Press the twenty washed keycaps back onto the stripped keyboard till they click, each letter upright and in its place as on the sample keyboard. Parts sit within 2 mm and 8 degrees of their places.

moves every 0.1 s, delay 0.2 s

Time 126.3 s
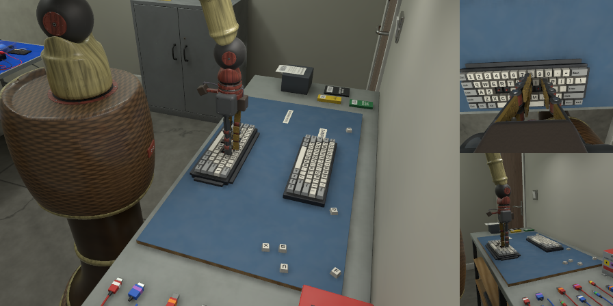C534 R496646477500600500467500406022e457479479

R499497500
R499495500500500500478
R498495499
hold
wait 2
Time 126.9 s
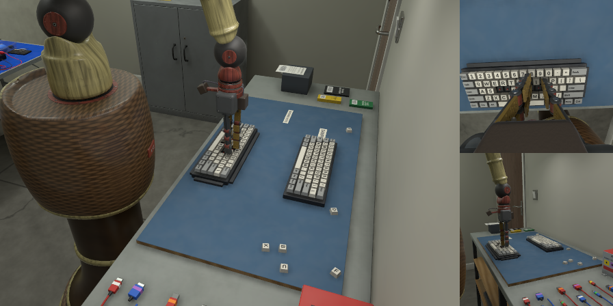C534 R496645477500600500467500406022e456478479

hold
hold
hold
hold
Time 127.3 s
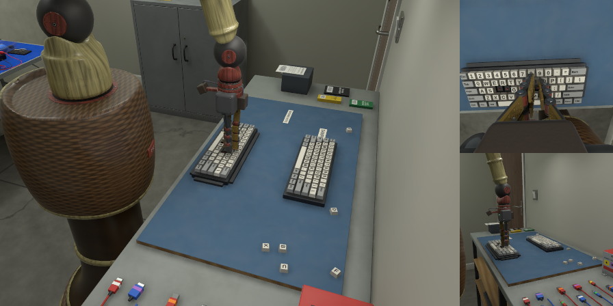C534 R496645477500600500467500406000e456478479

R499502499
R499506499
R499510499
R499512500
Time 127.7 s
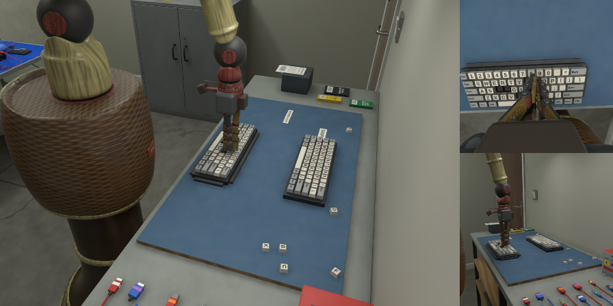C534 R496646477500600500467500406000e457479479

R499511499
R499512499
hold
hold
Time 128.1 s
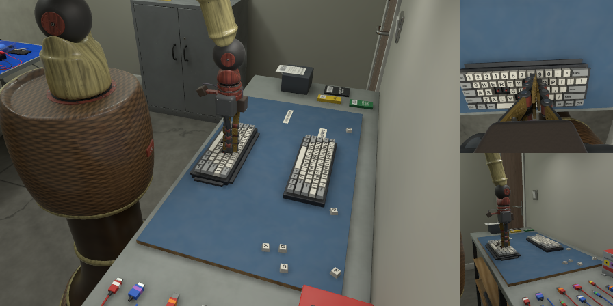C534 R496647477501600500467500405000e458480478

R499500499
R500490497500501501522
R508486490500505501500
R516487482500511500500
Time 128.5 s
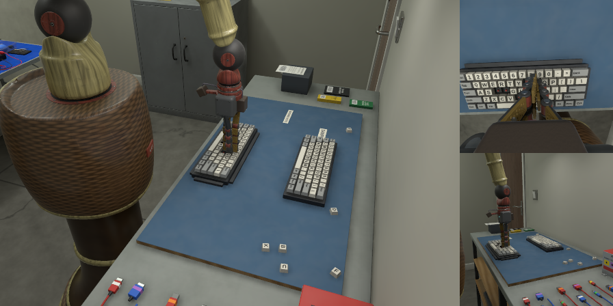C534 R496647476500600500467500406000e457479478

R529492471500517500500
R539496463500521500500
R545497459500523500500
R544498459500524500500
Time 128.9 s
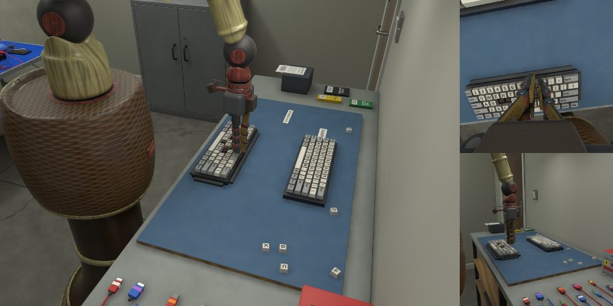C534 R506643467500600500450500413013e460480472

R544498460499524499500
R543498460499523499500
R543498461499523499500
R544498460499523499500
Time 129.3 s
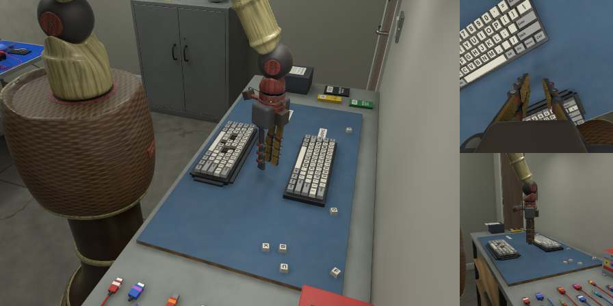C534 R525643451499600500423500436028e469488463

R544498460499523499500
R544499460500523499500
R543502461500524499500
R541505464499523499500
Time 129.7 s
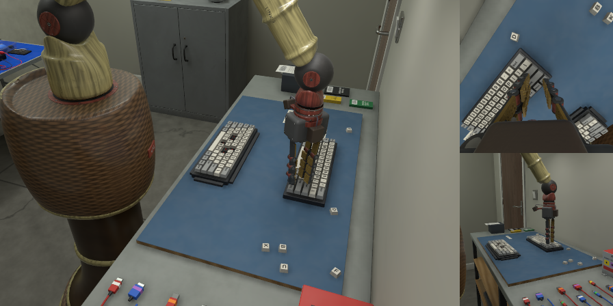C534 R545643434499600500406499465028e477498454

R528510475499517499500
R515513487499511499500
R504509496499506499500
hold
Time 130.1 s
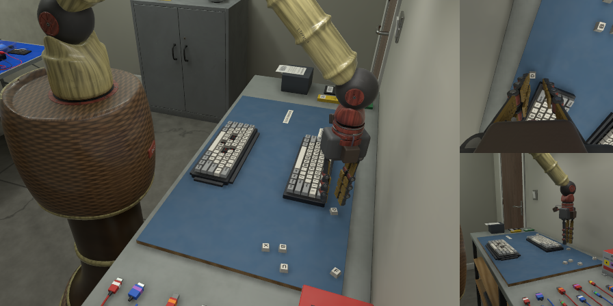C534 R560647420499600501400499494028e484510448

hold
hold
hold
hold
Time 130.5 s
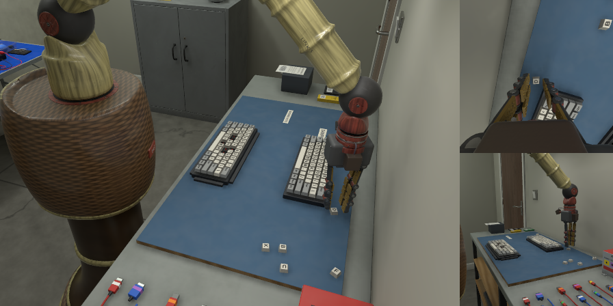C534 R560648420500600500400500497028e484510448

R500499502
R500499503
hold
R499498502
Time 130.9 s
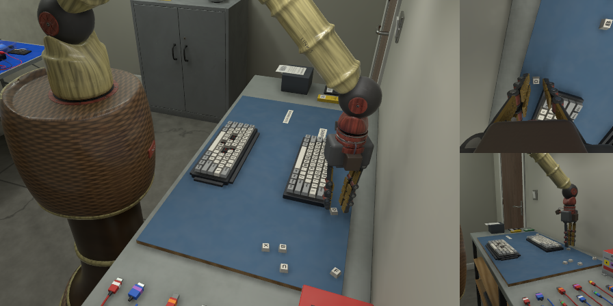C534 R561649420500600500400500497028e485511448

hold
hold
R499504500
R499509500
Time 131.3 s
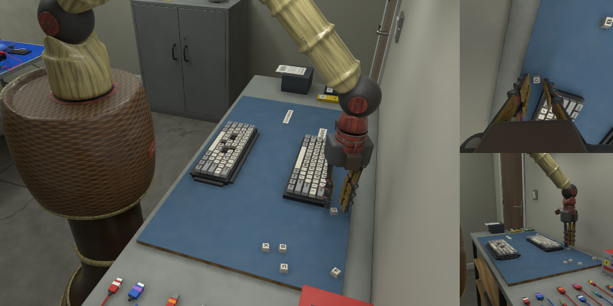C534 R561649420500600500400500497028e485511448

R498509501
R499504501500500499482
Re507505498
hold
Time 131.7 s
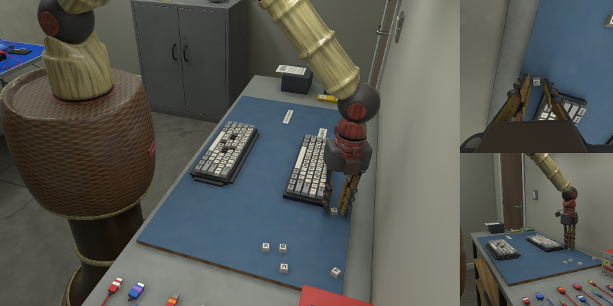C534 R561653420500600500400500497028e485513448

hold
hold
hold
hold
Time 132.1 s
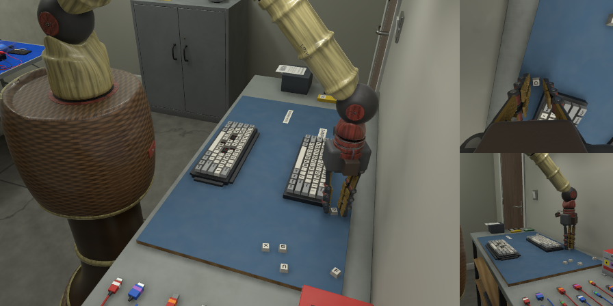C534 R561653420500600500400500497022e486513447

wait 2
R499499501500500500495
R499497501
R499488500
R498478501
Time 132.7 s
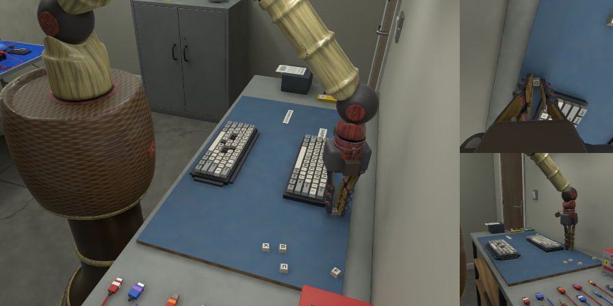C534 R561652420500600500400500497014e486513447

R495474505500501500500
R490478512500503500500
R479484527500505501500
R468490542500505501500
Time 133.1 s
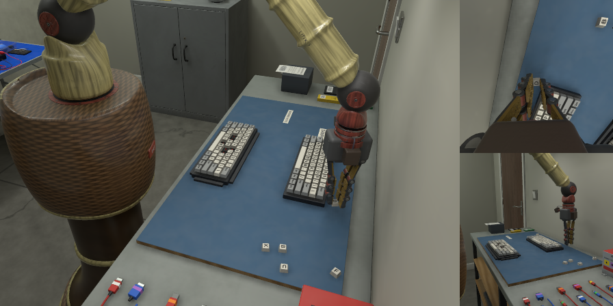C534 R559644422501600500400501499014e482505449

R461494551500506500500
R461497552500506500500
R461498550500506501500
R461499549501506501500
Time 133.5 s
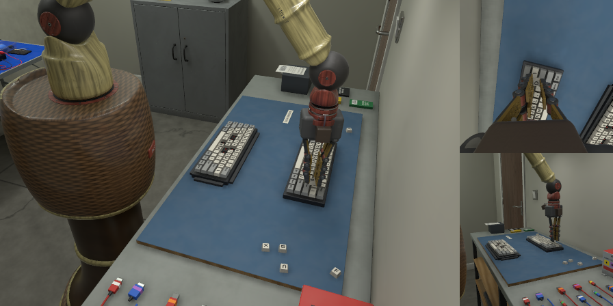C534 R544641441501600499400501508014e475493460

R462499549501507501500
R461500550501507501500
R461499550501506501500
R461499549501506500500
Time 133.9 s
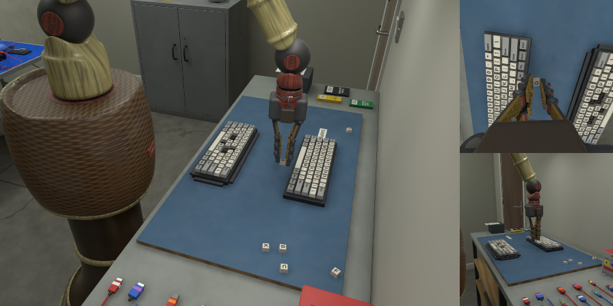C534 R528642462500600499401501517014e468485471

R461499549501506500500
R461499549501506501500
R462500549501506501500
R464502546501506500500
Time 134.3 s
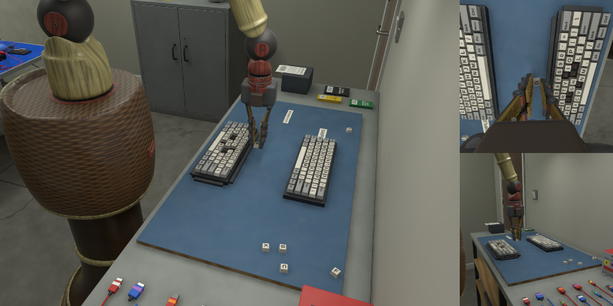C534 R511642484501600499403501526014e461479483

R471504535501505500500
R481505522501504501500
R491504510
hold
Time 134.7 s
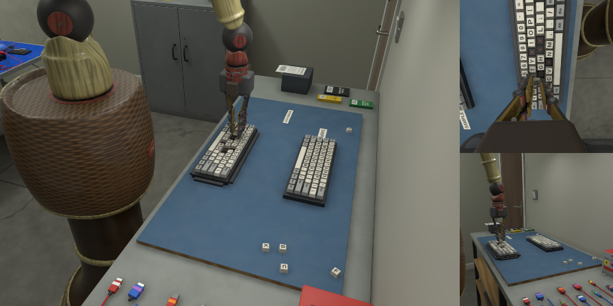C534 R499644499500600499406501533014e457478492

hold
hold
hold
hold
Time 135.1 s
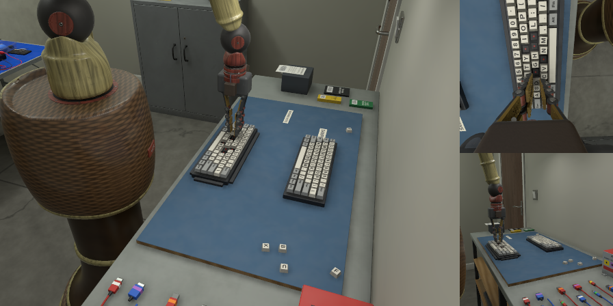C534 R499644500500600500406500533014e457478493

R499498499
R499497498
hold
hold
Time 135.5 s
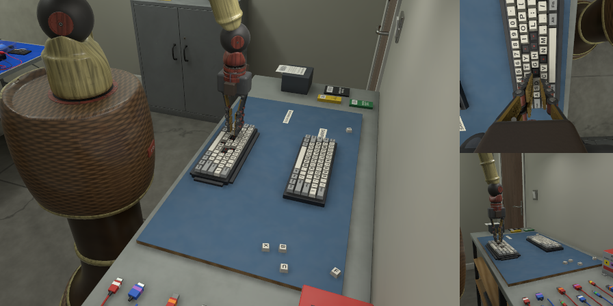C534 R499644500500600500406500533014e457478493

hold
R499502500
R500504500
R500505499
R499503499500500499510
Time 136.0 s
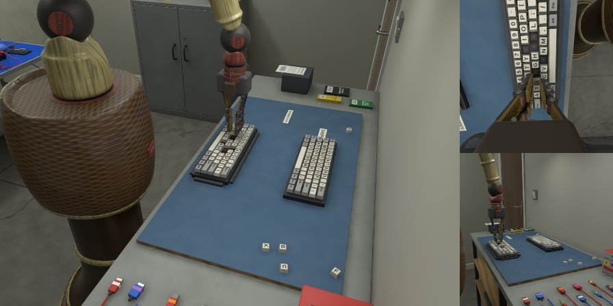C534 R499645500500600500406500533014e458479493

R498502499500500499508
hold
hold
hold
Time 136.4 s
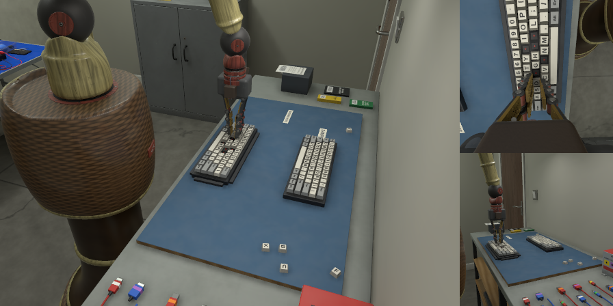C534 R499646500500600500406501533014e459480493

hold
hold
hold
R499497499
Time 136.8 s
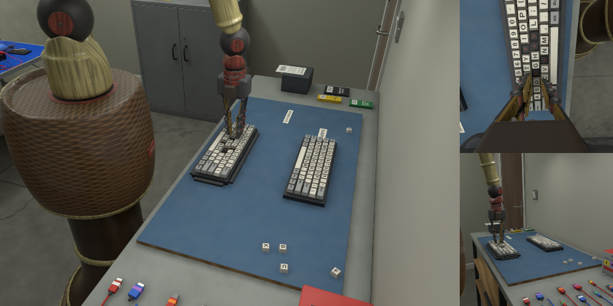C534 R499646500500600500406501533022e459480493

R498495499500500500478
hold
R499497499
hold
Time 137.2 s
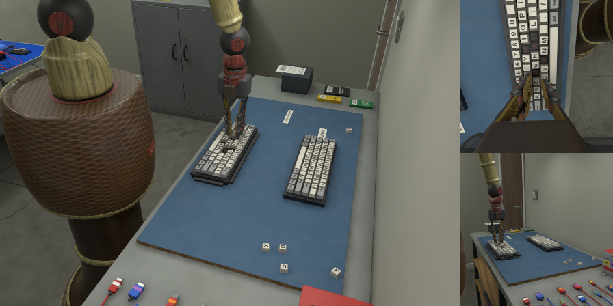C534 R498646500500600500406500533016e458479493

hold
hold
hold
R499501499
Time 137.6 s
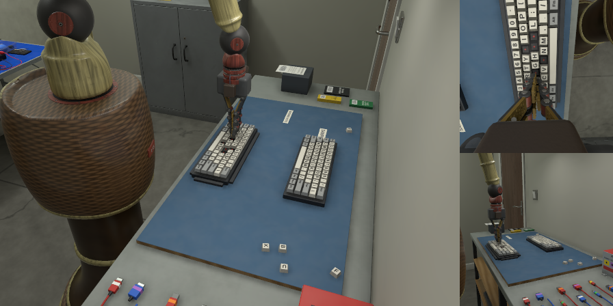C534 R499645500500600499406500533000e458479493

R499505499
R499510499
R499512499
R498512499
